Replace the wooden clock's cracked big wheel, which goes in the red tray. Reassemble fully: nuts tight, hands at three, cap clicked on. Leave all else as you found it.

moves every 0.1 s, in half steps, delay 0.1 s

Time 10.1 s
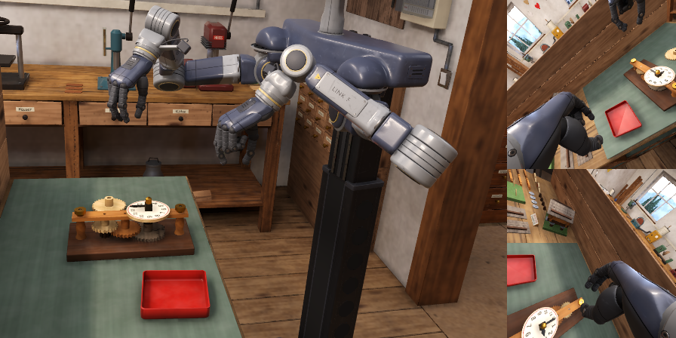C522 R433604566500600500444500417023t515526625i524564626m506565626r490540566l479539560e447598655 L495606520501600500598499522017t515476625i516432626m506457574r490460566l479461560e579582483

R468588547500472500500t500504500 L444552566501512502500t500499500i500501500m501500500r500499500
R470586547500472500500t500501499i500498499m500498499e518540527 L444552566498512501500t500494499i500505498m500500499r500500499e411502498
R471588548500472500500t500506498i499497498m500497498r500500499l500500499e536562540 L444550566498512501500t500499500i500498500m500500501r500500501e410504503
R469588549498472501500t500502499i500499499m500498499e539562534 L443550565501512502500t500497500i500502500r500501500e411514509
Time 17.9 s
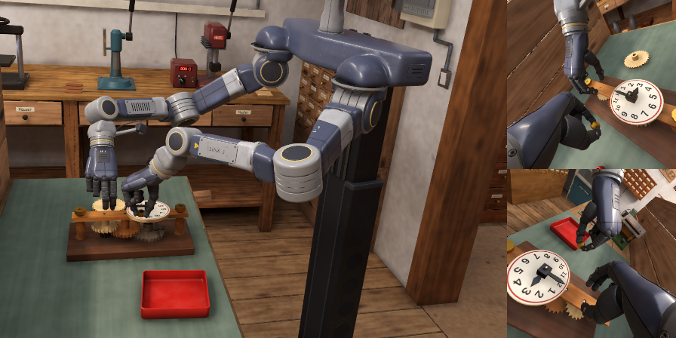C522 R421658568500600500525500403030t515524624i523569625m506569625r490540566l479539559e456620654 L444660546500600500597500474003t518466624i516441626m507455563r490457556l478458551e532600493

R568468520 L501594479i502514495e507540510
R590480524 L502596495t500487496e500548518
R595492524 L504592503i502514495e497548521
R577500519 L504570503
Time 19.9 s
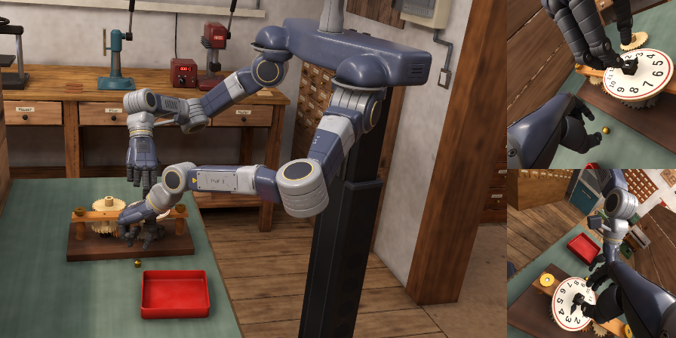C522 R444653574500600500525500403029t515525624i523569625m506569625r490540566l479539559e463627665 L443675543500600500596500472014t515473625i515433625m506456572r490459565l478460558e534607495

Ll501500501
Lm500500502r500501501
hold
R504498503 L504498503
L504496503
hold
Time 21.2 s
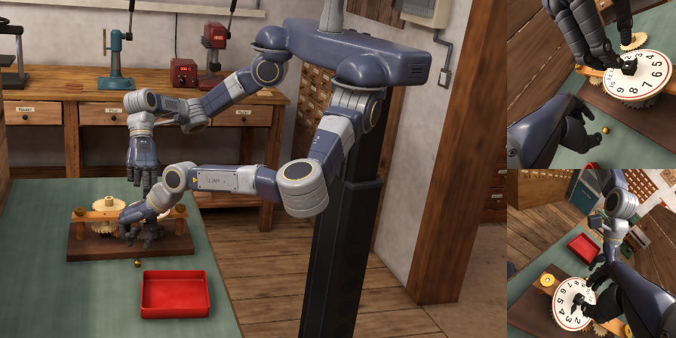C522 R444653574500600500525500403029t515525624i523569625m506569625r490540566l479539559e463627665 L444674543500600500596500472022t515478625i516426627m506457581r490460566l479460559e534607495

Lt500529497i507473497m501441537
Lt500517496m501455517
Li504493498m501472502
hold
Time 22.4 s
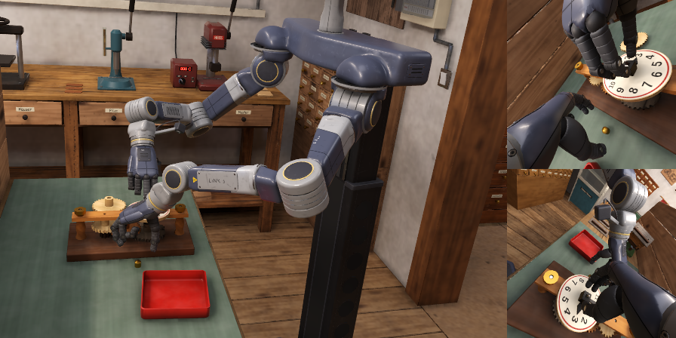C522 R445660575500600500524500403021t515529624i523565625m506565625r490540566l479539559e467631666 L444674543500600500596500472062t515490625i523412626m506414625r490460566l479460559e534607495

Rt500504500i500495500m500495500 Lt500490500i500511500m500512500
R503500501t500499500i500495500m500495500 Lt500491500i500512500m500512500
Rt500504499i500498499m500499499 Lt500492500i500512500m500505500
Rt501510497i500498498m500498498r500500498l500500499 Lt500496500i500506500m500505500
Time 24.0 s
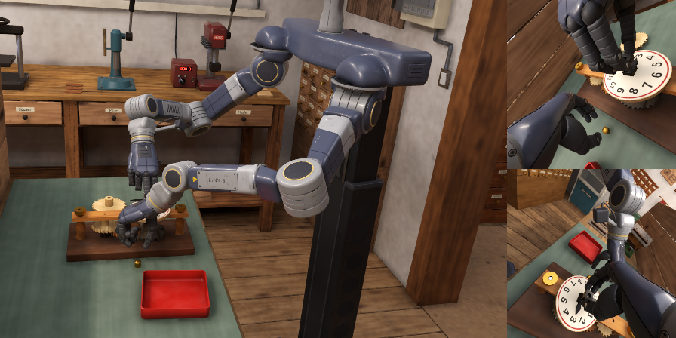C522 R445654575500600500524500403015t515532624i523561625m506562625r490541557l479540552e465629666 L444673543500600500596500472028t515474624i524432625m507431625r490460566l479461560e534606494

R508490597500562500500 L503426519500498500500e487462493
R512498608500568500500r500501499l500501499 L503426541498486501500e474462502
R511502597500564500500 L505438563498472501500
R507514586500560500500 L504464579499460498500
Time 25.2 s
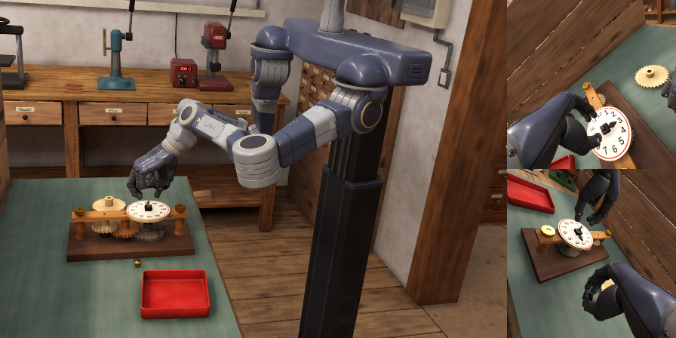C522 R448671619499600500430500429015t515532624i523561625m506562625r490542556l478542551e518643693 L444654574500600500597500524029t515475624i524431625m506431625r490460566l479461560e510601513

R507570532499518498500e478428585
R505548515e480458544
R504526503500502500500e484480517 L504500498
Re494494505
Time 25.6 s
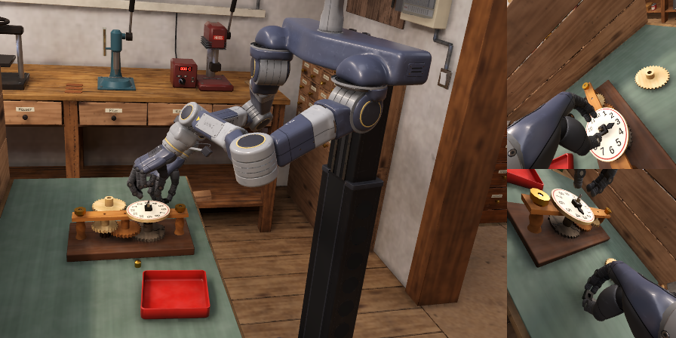C522 R449684625500600500423500436015t515532624i523561625m506561625r490542556l478542551e514632706 L444655575500600499597500525029t515475624i524431625m506431625r490460566l479461560e510601513

hold
hold
hold
hold
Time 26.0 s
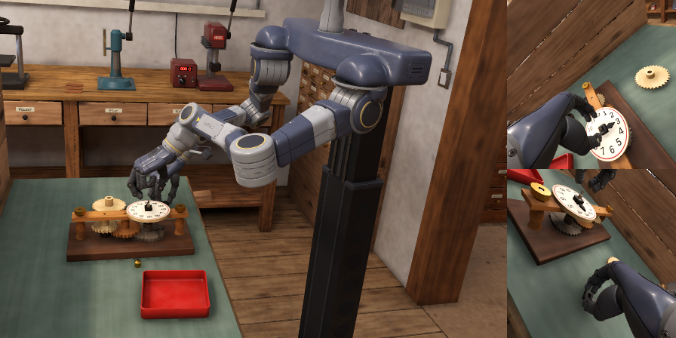C522 R449685625500600500423500437015t515532624i523561625m506561625r490542556l478542551e514632706 L444655575500600499597500525029t515475624i524431625m506431625r490460566l479461560e510601513

hold
R503498496
hold
hold
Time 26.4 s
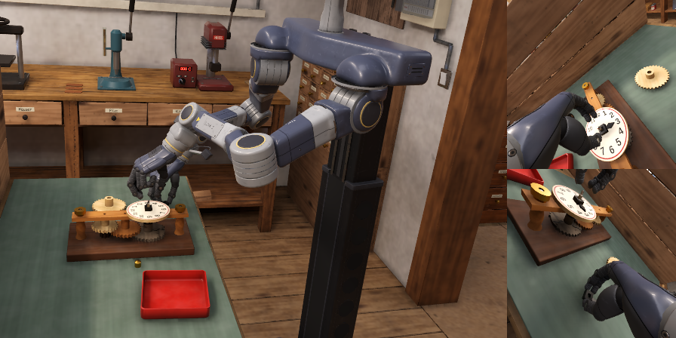C522 R449685625500600500423500437015t515532624i523561625m506561625r490542556l478542551e514632706 L444655575500600499597500525029t515475624i524431625m506431625r490460566l479461560e510601513

Rt502511497r500501500
L502508499500498500500
L501520497500496500500
L502528499
L502530499501498502500t500496500i500504500m500504500
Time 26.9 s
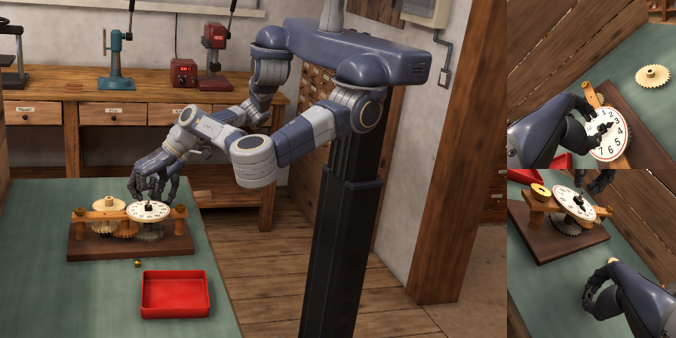C522 R449685625500600500423500437015t515532624i523561625m506561625r490543556l478542551e514632706 L444658575500600499596500526029t515475624i524431625m506431625r490460566l479461560e510604514

L502530499m500505500
L502524499t500496500i500505500m500505500
L502512499t500497500i500505500m500505500
L504502498t500497500i500505500m500505500
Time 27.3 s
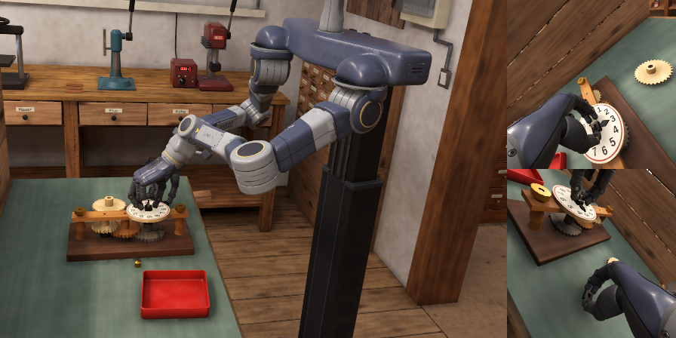C522 R449685625500600500423500437015t515532624i523561625m506561625r490543556l478542551e514632706 L444664575500600500596500527020t515471624i524436625m506436625r490460566l479461560e511607514

L504500498t500497500i500505500m500505500
R502500499 Lt500501500i500501500m500501500
R502504499e493496504 Lt500496499i499502499m500502499r500499499l500499499
R502510499e487492506 Lt501491498i499503499m500503498r500500497l501500497
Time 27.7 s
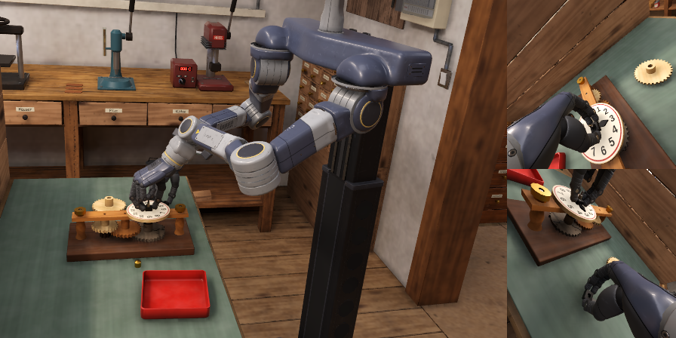C522 R449685625500600500423500437015t515532624i523561625m506561625r490543556l478542551e513632706 L444663575500600500596500527017t515471624i524439626m507439626r490460566l479461560e511607514

R502512499e486492507 Lt501488497i499505498m499505498l501500497
R502512499t501508498i500496499m500496499e487492506 Lr500500497l501500497
R502506499500502500500t500503500i500499500m500499500e487492506 Lt501489497i499506498m499506498r500500497l501500497
Rt500499500i500501500m500501500e489492505 Lr500500497
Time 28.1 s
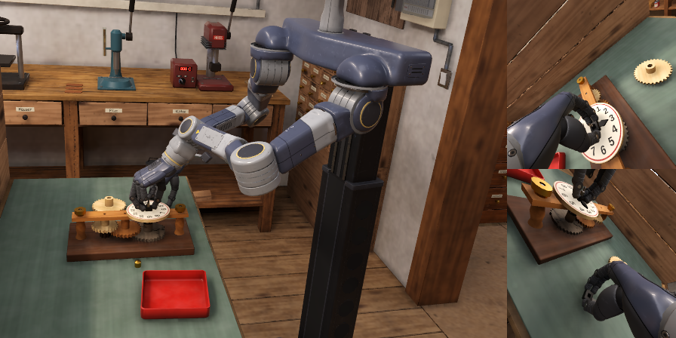C522 R448687625500600500423500437015t515531624i524561625m506561625r490543556l478542551e511630707 L444664575500600500596500527015t515469624i524439625m506439625r490460563l479461556e511607514

Rt500498500i500502500m500502500 Lr500500497l500500498
R503498501t500497500i500503500m500503500e495496503 L502498499r500500497l500500498
R503486501t500496500i500504500m500504500e485486510 L502484499e496488497
R504472498r500499502l500499501e471470517 L502468499r500499498l500499498e494478496
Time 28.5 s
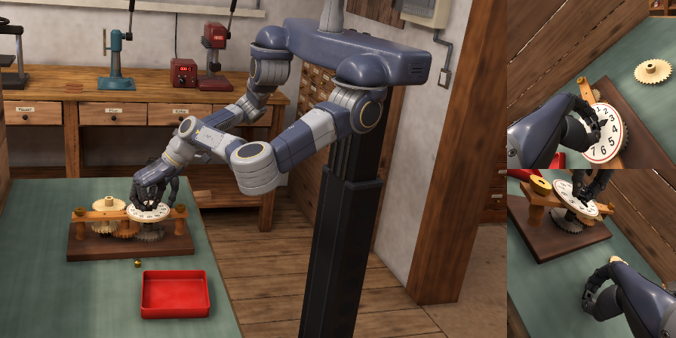C522 R449687625501600500422501437021t515529625i524564625m507564625r490543556l478542551e509628709 L444663575500600500596500527015t515469624i523439625m506440625r490460559l479461553e510606514

R502456499t500492500i500508500m500508500r500500504l501498505e455454522 L504450498e493474495
R492444497501504502500t500494500r500499505l500499503e453458517 L506442490500504500500e502474486
R447446493500516500500r500499503l501498505e444488490 L520458452500520500500t500489497r499499499l500499499e539480444
R404454488498528501500i500502500m500502500r500497504l500499504 L535482413502538499500e584486409
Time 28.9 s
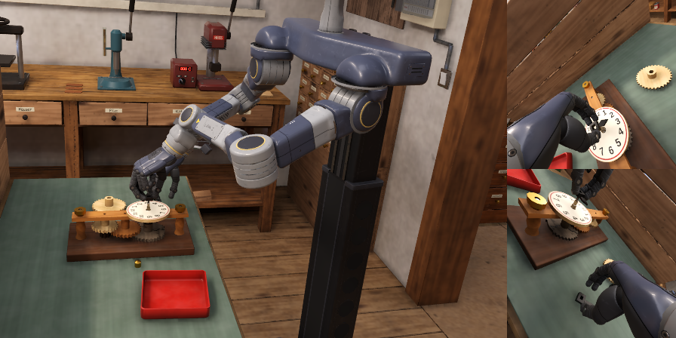C522 R446677625500600500421500439036t515521625i524572625m507572625r490542561l478541555e499621711 L445653573500600500597500524015t515469624i523439625m506440625r491459558l479460552e513600508

R398458484500530500500e435526452 L541502394502546499500e608490403
R408458486501526502500r500499503l500500502 L541510399500546500500r500499499l500499499e610490420
R415460491501524502500r500500502 L537530414500540500500e597500444
R419460494500524500500l501500501 L532552430500534500500e580508464
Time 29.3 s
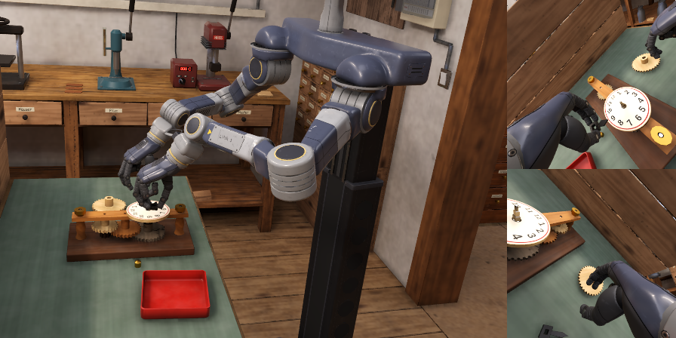C522 R424668622500600500410500457037t515521625i524573625m507573625r490540564l478539559e484623702 L453654552500600500600500492015t515469624i523440625m506440625r490458556l478459551e536599491

R419462496498522501500r500500501 L523574448500524500500e556522483
R426464495499520503500 L514590466500514500500e532532497
R445472494501516502500 L509596478500510500500
R466482495501510502500 L509590482500508500500
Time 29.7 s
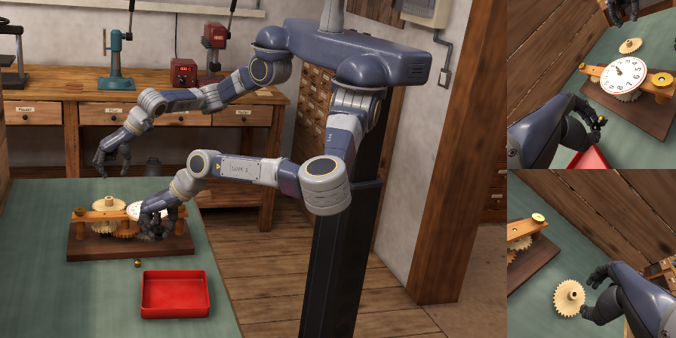C522 R408661620500600500404500472038t515521625i524573625m507573625r490540565l479539559e473619695 L457671542500600500597500476015t515469624i523440625m506440625r490458556l478458551e545605489

R486490498 L508568489
L505542497
L503518501
L501504502
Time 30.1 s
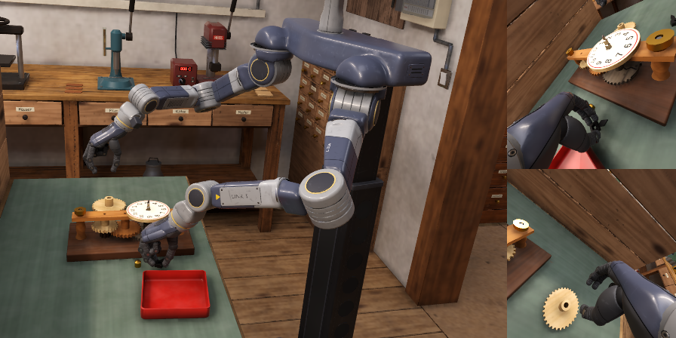C522 R404659620500600500403500475038t515521625i524573625m507573625r490540566l479539559e471619694 L458684540500600501596500473015t515469624i523440625m506440625r490458556l478458551e546611491

R503500501500502500500
hold
hold
hold
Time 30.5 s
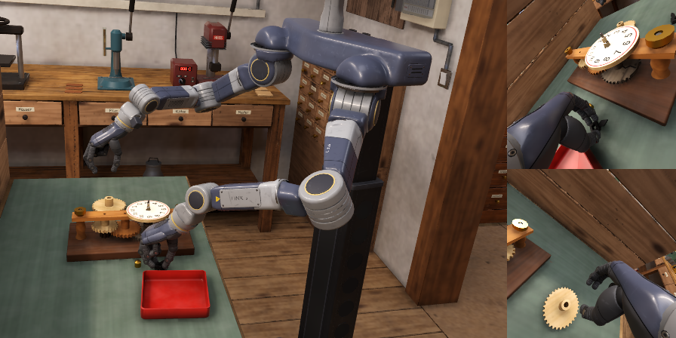C522 R404659620500600500403500475038t515521625i524573625m507573625r490540566l479539559e471619693 L457685540500600500596500473015t515469624i523440625m506440625r490458556l478458551e546611491

hold
hold
R502500504
hold
hold
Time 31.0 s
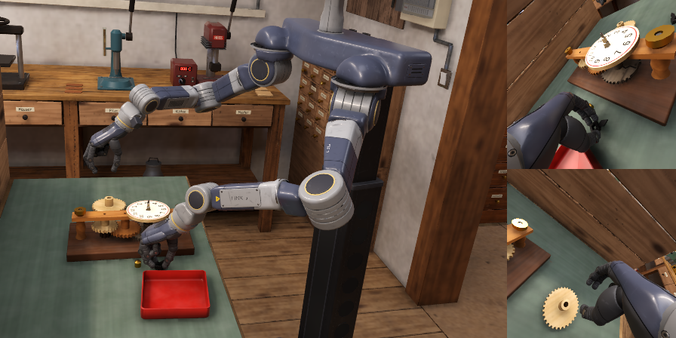C522 R404659620500600500403500475038t515521625i524573625m507573625r490540566l479539559e471619694 L457685540500600500596500473015t515469624i523440625m506440625r490458556l478458551e546611491

hold
L503504501
L503510501
L503514501
L503512501t500492498i500504499m500504498r500499500
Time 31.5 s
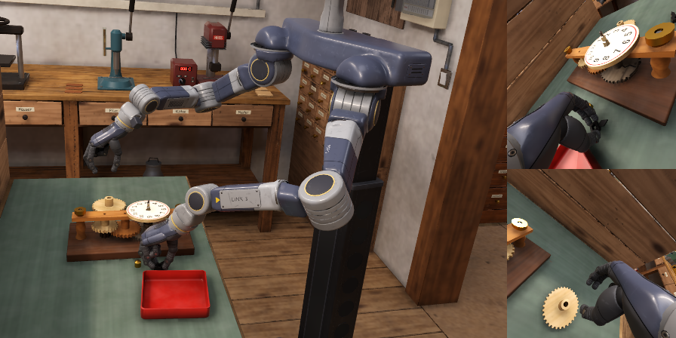C522 R404659620500600500403500475038t515521625i524573625m507573625r490540566l479539559e471619694 L457686540500600500596500473015t515469624i523440625m506440625r490458556l478458551e546612492

L503506501498502501500t500497500i500501500m500502500
L502502499t500501500i500499500m500499500r500501500
L502500499500502500500t500502500i500498500m500498500r500501500
R503498496 L502498499t500503500i500497500m500496500
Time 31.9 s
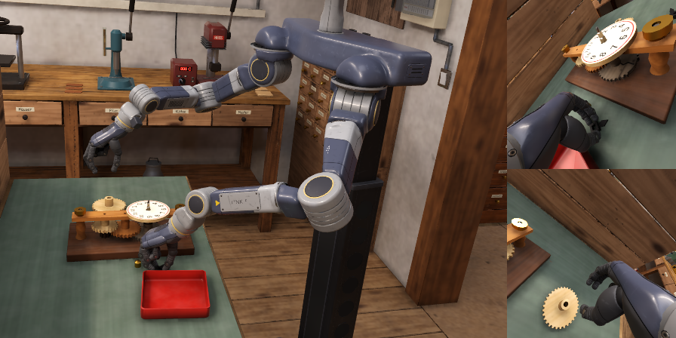C522 R404659620500600500403500475038t515521625i524573625m507573625r490540566l479539559e471619694 L457687540500600500596500472017t515471624i524438625m506439626r490458556l478458551e546612492

R502496486500504500500 L503484501t500504500i500496500m500496500e496486496
R502494472500510500500 L503466501i500496500m500495500r500501502l500500503e497476490
R501492448500518500500 L503442501t500507500i500491500m500491500r500501506l500501503e498468487
R500490424498526501500 L504422504500502500500r500501505l501502506e498456483
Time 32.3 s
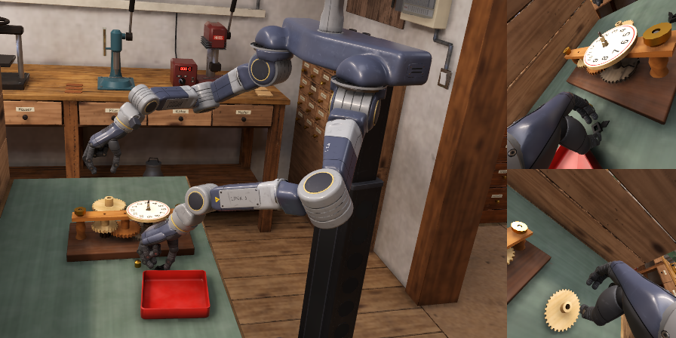C522 R404659616500600500402500481038t515521625i524573625m507573625r490540566l479539559e467619688 L457683540500600500596500472026t514475624i524434625m506433626r490459557l478458552e545608490

R500490411500532500500 L505410520500516500500l500501503e489440483
R500490406501534502500 L509408536500532500500t501502500r500500502e482434487
R500492406501534502500 L511422548500540500500r500500502l500500502e479444493
R501494408500534500500 L512440555500544500500r500500502
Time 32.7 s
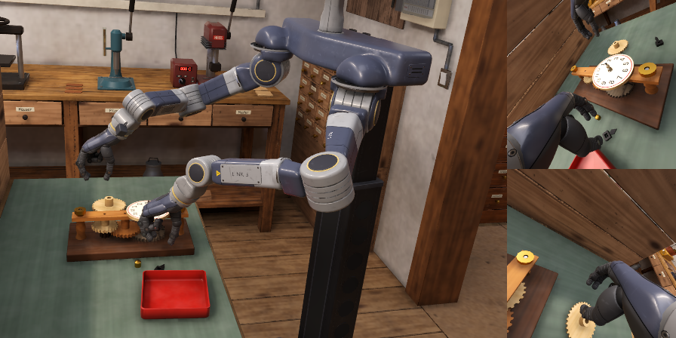C522 R404657596500600500400500504038t515521625i524573625m507573625r490540566l479539559e456617666 L458664545500600500590500457038t515480624i524427625m506427626r490460562l478460556e542595487

R500496406498534501500 L513462556502552499500r500500502
R502498405498532501500e485472377 L514480558502558499500r500500502l500500501
R501498408500530500500e495466379 L513492561500558500500r500500502l500500501
R501496417500530500500e506468383 L514496564500560500500
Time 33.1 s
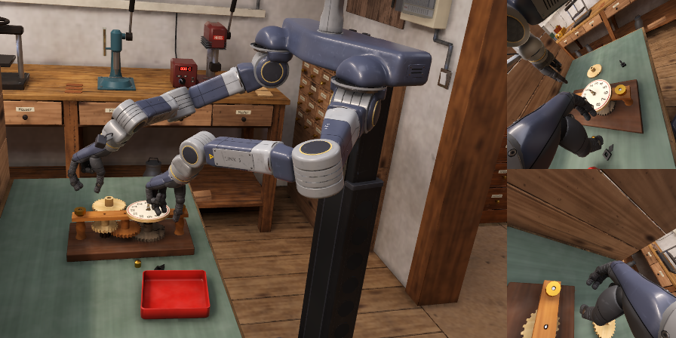C522 R403656576500600500404500529038t515521625i524573625m507573625r490540566l479539559e453611640 L461657557500600500567500426038t515480624i524427625m506427626r490460565l478460558e536594490

R502498441501522502500e511476410 L515498566500560500500l501501501
R502498463499514503500 L514500567501560502500l501501501
R502498486498506501500 L514500567500558500500
L514498563500554500500
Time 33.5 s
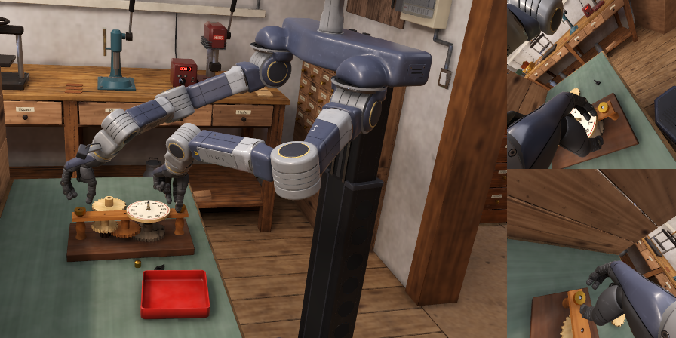C522 R403656564500600500410500543038t515521625i524573625m507573625r490540566l479539559e455608627 L464657571500600500528500404038t515480624i524427625m506427626r490460566l479461559e525599497

L510498546500540500500e457506535
L507500528500526500500e471500523
L505500513500512500500
hold
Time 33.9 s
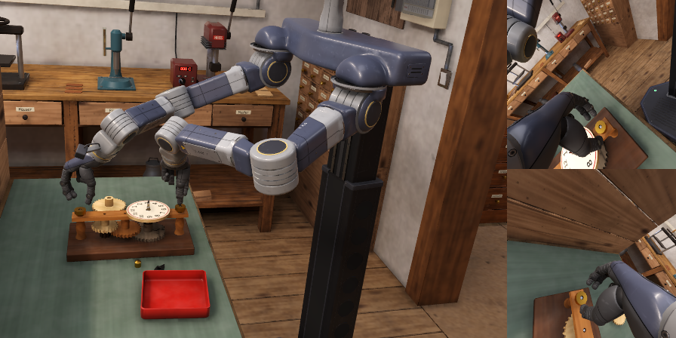C522 R403656564500600500410500543038t515521625i524573625m507573625r490540566l479539559e454608627 L465657580500600500501500400038t515480624i524427625m506427626r490460566l479461559e519599502

hold
hold
R503508501 L502508499
R503518501 L500516500
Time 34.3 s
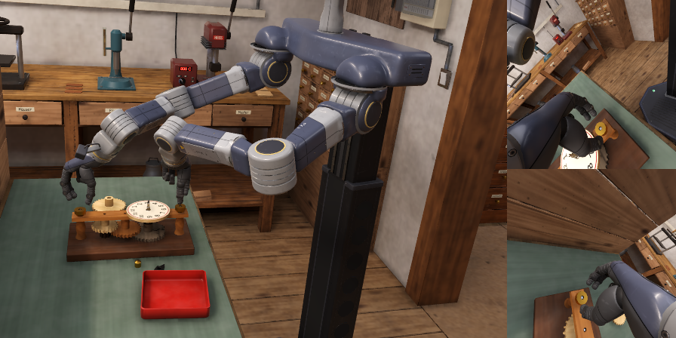C522 R403656564500600500410500543038t515521625i524573625m507573625r490540566l479539559e455608627 L465657580500600500501500400038t515480624i524427625m506427626r490460566l479461559e519600502

R503526501 L500524500
R503528501t500505500i500496500m500496500 L503528501t500496500i500504500m500505500
R503524501i500495500m500495500 L503528501t500495500i500505500m500506500
R504520503t500505500i500495500m500495500 L503520501t500495500i500505500m500506500
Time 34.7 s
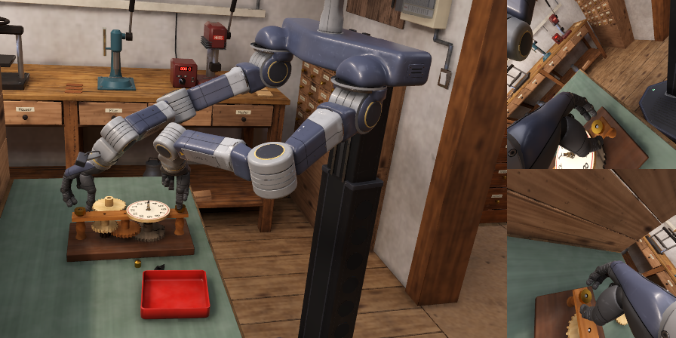C522 R403662564500600500410500543033t515523625i524571625m507571625r490540566l479539559e456611626 L465662580500600500501500400034t515478624i524429625m506429626r490460566l479461559e519603503

Rt500505500i500495500m500495500 L503510501t500496500i500505500m500506500
R501502502t500504500i500495500m500495500 Lt500496500i500505500m500506500
Rt500505500i500494500m499500500 Lt500496500i500505500m501500499
Rt500503499i500498499m500498499 Lt500496500i500499500
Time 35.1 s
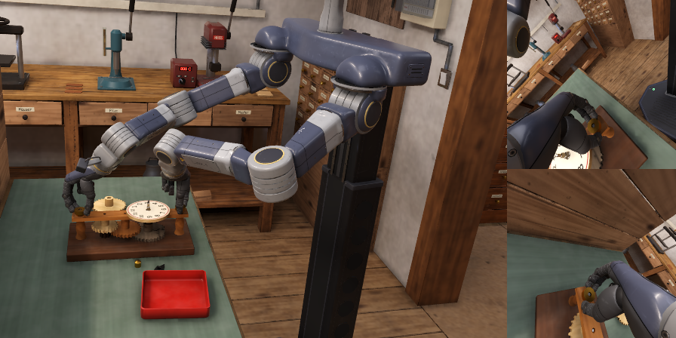C522 R403665564500600500410500543024t515527625i524566626m507566626r490540566l479539559e456611626 L465664580500600500501500400024t515473624i524434626m506435626r490460566l479461559e519604504

Rt501511497i499496498m500495498r500501499l500500499 Lt500496499i499503499m500505498
Rt501518494i498492497m500491497r500500497l500500497 Lt501490497i499507498m499510498r500500498l500499498
Rt501514496i499493498m500493498 Lt501487496i499510497m499511497r500500497l501500497
R503498501500496500500i499492498r500500497l501500497 L503500501501496502500t501486495i499510497m500511496l501500497
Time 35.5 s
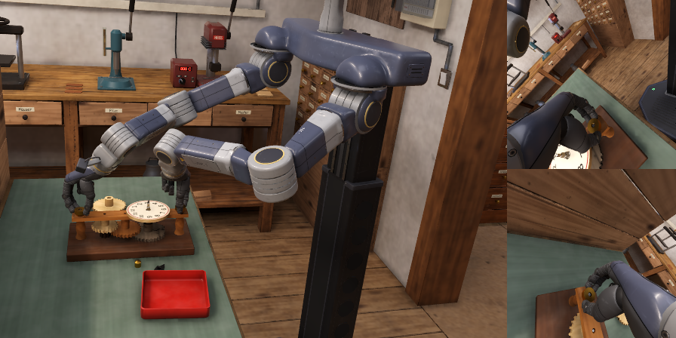C522 R403665564500600500410500543021t515529624i524565625m506566625r490540564l479539557e456611626 L465665580500600500501500400021t515471624i524435626m506435626r490460565l479461558e519604504

R503498501500472500500t502514496r500500497l501501498 L502500499501472502500t501484495i498510497r500500497l501500498e514490484
R503498501500446500500m499493497l501501498 L502498499500446500500t502482494m500510496r500500497l500500498
R503498501500434500500r500500497l500500498e488510569 L502498499500434500500i498510497l500500498
R503498501500432500500t502515496l500500498 L502500499500432500500m499511496r500500497l500500498
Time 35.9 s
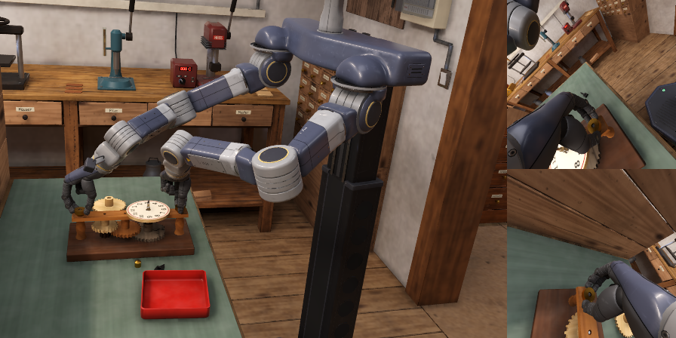C522 R403665564500600500402500517021t515529624i524565625m506565625r491540560l479540555e454614637 L465665580500600500527500404020t515471624i524435625m506436625r490460561l479461555e524601499

R503498501500432500500t501516495i499491498r499501497l500500498 L504500498500432500500l500499498e515488486
R503498501500432500500l500501498 L504498498500432500500r500499497l500499498
R502498499500432500500m500493498e497500551 L504500498500432500500
R502498499500432500500t501517495r500501499l500501499e492486547 L504500500500432500500
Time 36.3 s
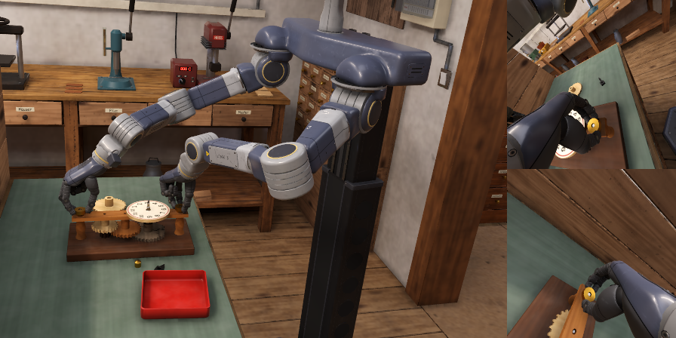C522 R403665564500600500406500467021t516530624i524565625m506565625r490541557l479541552e453615650 L465665580500600500570500429020t515470624i524435625m505436625r491460558l479460553e526600497

R502498499500432500500r500502499l500501499 L504498500500430500500r499499499l500499499
R503498501500430500500t501518494i498490497 L502498499500428500500
R503498501500428500500t501519494m500493497e496490515 L502498499500426500500
R502498499500426500500m500492497r500501499 L502498499500424500500r500499499l500499499
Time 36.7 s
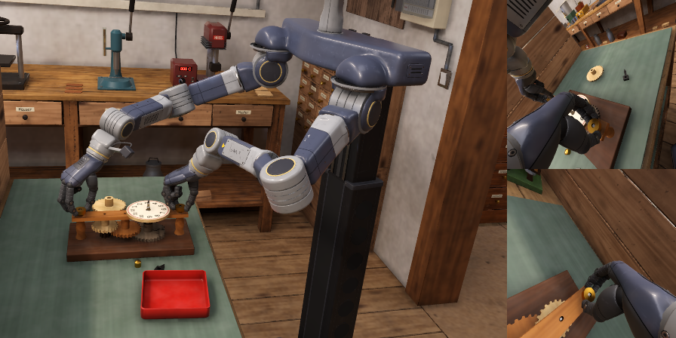C522 R403665564500600500435500424020t516529624i524565625m506564625r490542556l478542551e452612656 L465665580500600501596500474020t515471624i524435625m505437625r490459557l478459552e525613503

R502498499500424500500 L503498501497424499500
R503500501500422500500 L502498499497424499500e462536566
R503500501500424500500 L502498499500424500500
R502500499500426500500 L502498499500426500500e464524567
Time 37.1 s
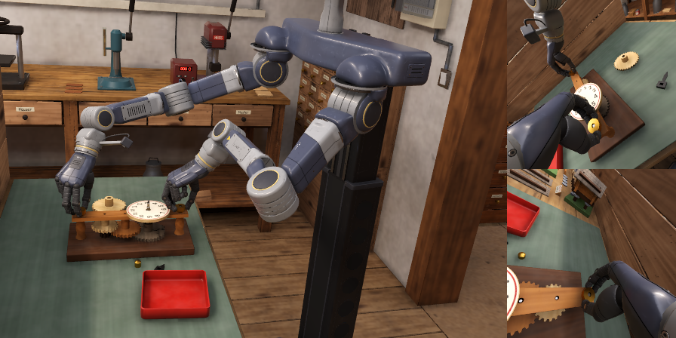C522 R403664564500600500485500401020t516529624i524565625m506564625r490543556l478542551e451611650 L465664580500600500595500530020t516471624i524435625m505437625r490458556l478458551e519622517

R504498498500434500500t500514496i499493498m500495498 L504498498500436500500t501487497i499507498m500506498r500499500
R506498499500458500500t500504499i500498500m500499500 L504498498500460500500t500496499i500502499m500502499r500499500
R506498499500488500500t500499500i500501500m500501500 L504498498500488500500t500501500i500499500m500499500r500501500
R504498500502526499500t499498500i500502500m500503500 L504498500498526501500t500502500i500497500m500498500r500501500
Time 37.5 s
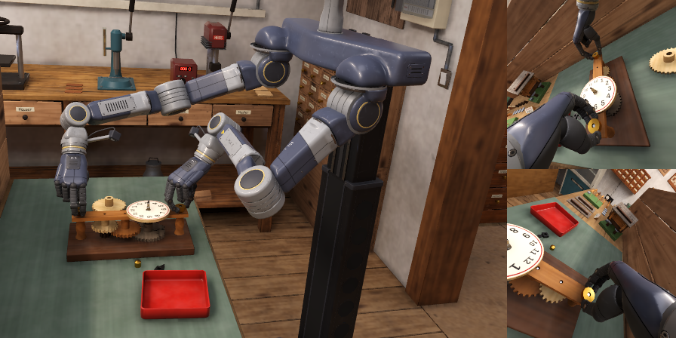C522 R402664564500600499523499403022t517528624i524566626m505564625r490543556l478542551e451607640 L465664580500600501577500564022t515472624i525435625m505436626r490457556l478458551e515625525

R505498502502556499500t499497500i500503500m500504500 L504498500498558501500t500503500i500496500m500497500e520476443
R507498501500572500500t500496500i500504500m500505500r500500501 L502498499500574500500t500504500i500496500m500495500
R506498499500578500500t500496500m500504500r500499502l500499501 L502498499499580498500t500503500m500494500r500502503l500501501
R506500499500582500500t499498500r500498506l501498505e516534528 L504498500500582500500i499498500m501496500r500501506l501502505e540462428
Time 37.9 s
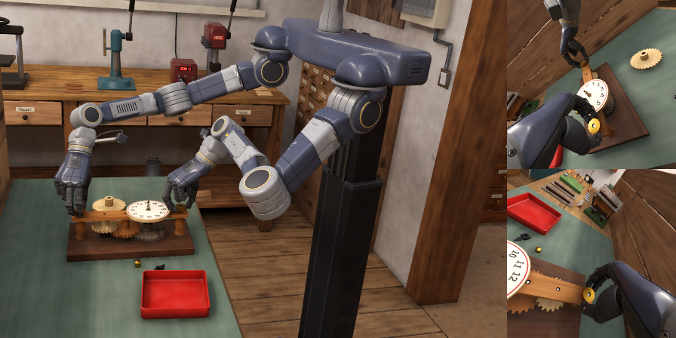C522 R403664564500600500481500402030t516524624i524569626m506569625r490543556l478542551e452612653 L465664580500600500597500526030t515476624i525431625m505432626r490458556l478458551e521619512

R505500497500584500500r500499504l500499504e531558500 L504500500502584499500r500501505l500502504
R504498498500586500500r500497504l500499506e535562476 L504500498502586499500r500500503l501502506
R502498499500584500500m501501501r500498504l500499504 L502500499502582499500r500500502
R501498502500578500500l501499503 L502500499502576499500r500500502l501501504
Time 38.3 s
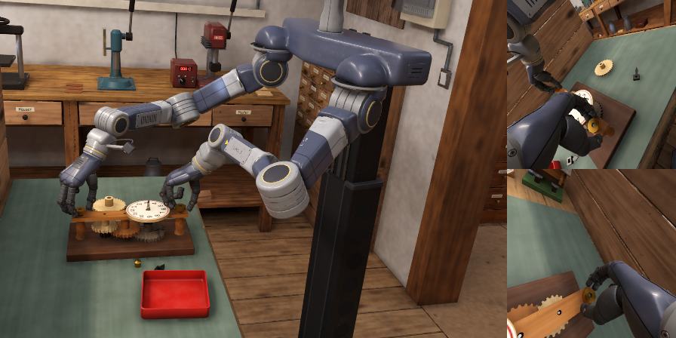C522 R403664564500600500427500431032t515523624i524570626m506570625r490540562l478540557e458623651 L466664580500600499593499464032t515477624i524429625m506429625r490460562l479461557e526608500

R501500502500574500500 L500498500502572499500r500500502l500500502
R501500502501570502500r500501501l501500501 L500498500501568502500r500500502
R503500501503568501500r500501501l500500501 L498496501501566502500r500500502
R503498501500568500500r500501501e499482440 L500498500500566500500
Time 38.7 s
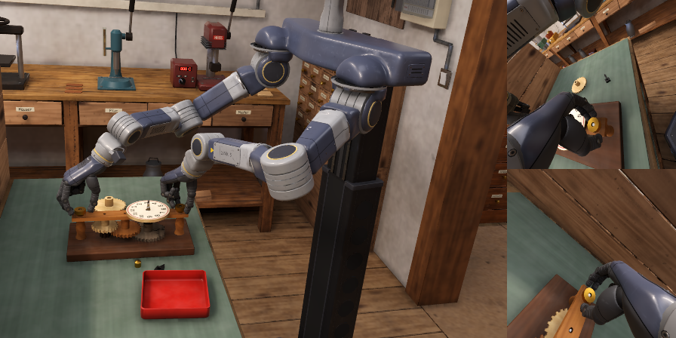C522 R403664564500600500402500479033t515523624i524571626m507571626r490540565l479539559e459623641 L465665580500600499562499422033t515477624i524429625m506429626r490460565l479461560e525598497

R503498501500568500500t500504500i500495500m500495500r500501501 L501498502502568499500t500497500i500503500m500505500
R503500501500566500500t500505500i500494500m500494500 L502498504503568501500t500496500i500504500
R503500501500562500500t500505500i500494500m500494500 L502500504503564501500i500504500m500506499
R503500501500540500500t500505500i500494500m500498499 L504500503500542500500t500497500i500504500m500501499
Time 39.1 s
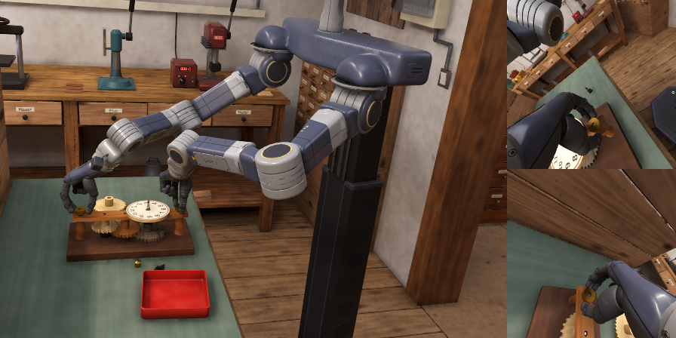C522 R403664564500600500404500528025t515527624i524566626m507567626r490540566l479539560e460619628 L465664580500600500517500401026t515474624i524432625m506433626r490460566l479461560e521603502

R504500500500516500500t500504500i500499500 L503500501498518501500t500497500i500504500
R505498502500506500500t500503499i499497499m500496498 L503500501498506501500t500501500i500502500m500499500
R504498503500498500500t501510497i499493498m499492498r500500498l500500498 L503500501500498500500t500495499i499503499m500504499l500500499e497494499
R504498503502470499500t501516495i498489497m499488496r500500497l501500497 L503500501500470500500t501487496i499506498m500507498r500500497l500500497
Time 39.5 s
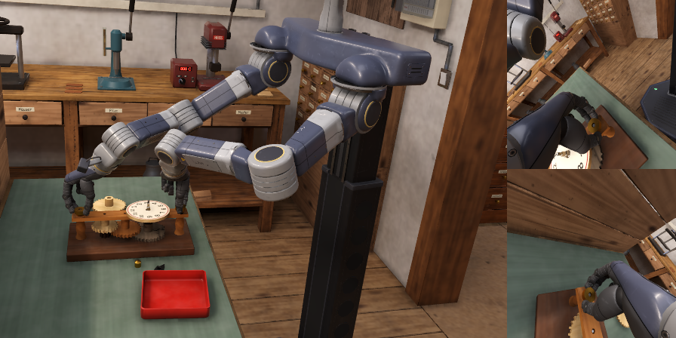C522 R403664564500600500409500541022t515529624i524565626m507568626r490541566l479539560e460618626 L465664580500600500503500400025t515473624i524434626m506433625r490460566l479461560e519602503

R504498503502440499500t502518494i498488496m499487496e489518559 L504498498500440500500l501500497
R504498503500430500500t501519494r500500497l501501497 L504498500500432500500t502487496i499506498m500506498r500500497
R504498503498432501500r500500497 L503498501498434501500t502487497i499508498m500508498r500500497l501499497
R504498503500436500500t498519494l500500498 L503498501498436501500t502485496i499509498m499509497e508482489
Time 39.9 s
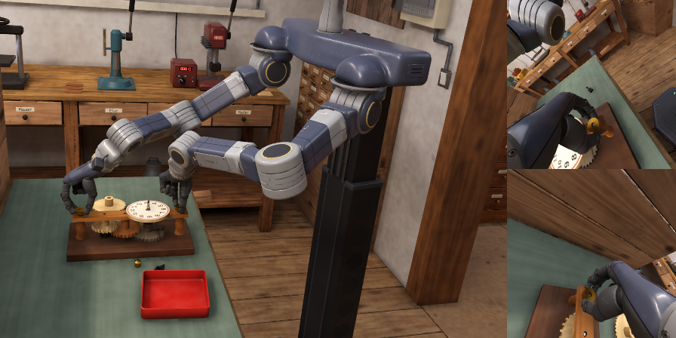C522 R403665564500600500400500501019t517530624i524563625m506565626r491541562l479540556e459623639 L465665580500600500543500409021t515471623i524434625m506434625r490460563l479461556e524597498

R504498503500434500500r499500497l500500498 L503498501500434500500t502483495i499510497m499510496r500500497
R503498501500432500500e496500549 L504498500502432499500r500500497l500500498
R504498503500432500500r500501497l500501498 L503498501500432500500m500509497l500500498
R502498504500430500500 L503498501500430500500r500499498l500499498
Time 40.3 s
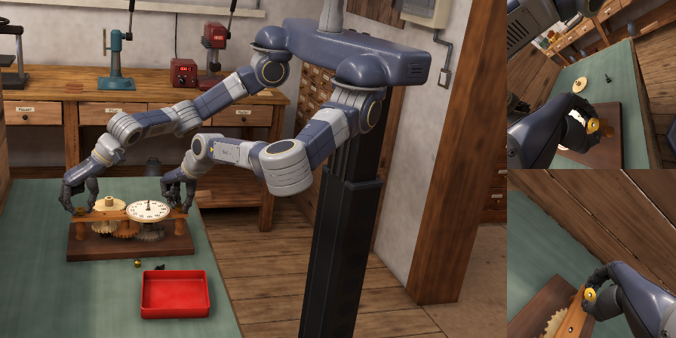C522 R403665564500600501411500454019t517530624i524563625m506565626r490540559l479540554e459623649 L465665580500600500580500440021t515470624i524435625m506435625r491460559l479460553e525601498

R502498504500424500500 L503498501500424500500
R502498504499418498500t498519494r499501499l500501498 L503498501498418501500
R501498502499414498500 L501498502498414501500r499499499l500499499e467556559
R501498502498414501500e478464482 L501498502500414500500
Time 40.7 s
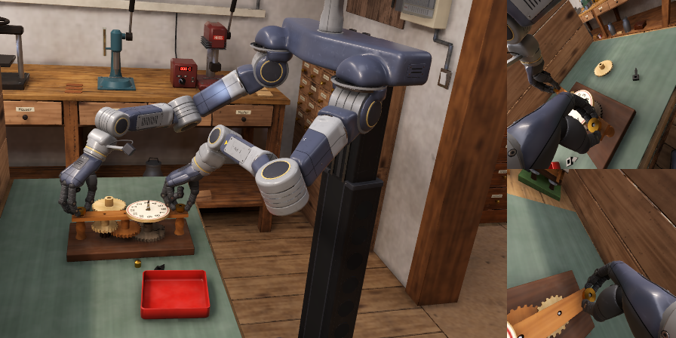C522 R403664564501600501450501413019t516530624i524563625m506565626r490542557l478541551e456620651 L465665580500600500600500494021t515470624i524435625m506435625r491459558l479459552e522615507

R499500503498414501500r500501499 L501498502500414500500
R499500503500418500500 L500498500498418501500t503483495r500499499e460530576
R498498501500424500500t499518494m500490496 L500498500498426501500i498509498
R500498500497446499500t499509498i499496499m500495499 L500498500500446500500t501492498i499504499m500504499
